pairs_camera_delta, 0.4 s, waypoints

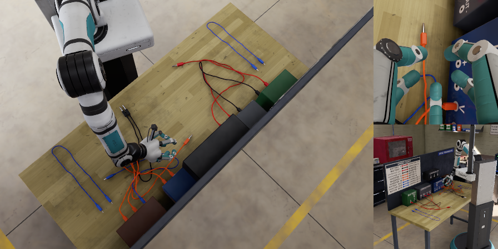R -76 92 1244, 64 -7 76, 19 98 -8, 46, tips 0 -31 146, 29 -9 146, 18 25 146, -18 25 146, -29 -9 147. Base. Camera 1351, 4 -31 -95

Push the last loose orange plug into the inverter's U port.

position x=+57 y=-34 z=+73 rotation rx=-0.3 ry=-8.2 rz=-19.3 grip=+1 thumb thumb_x=+0 thumb_y=+0 thumb_z=+0 index index_x=+0 index_y=+0 index_z=+0 middle middle_x=+0 middle_y=+0 middle_z=+0 ring ring_x=+1 ring_y=+0 ring_z=+0 little little_x=+0 little_y=+0 little_z=+0 | base forward=+0 left=+0 turn_left=+0.0
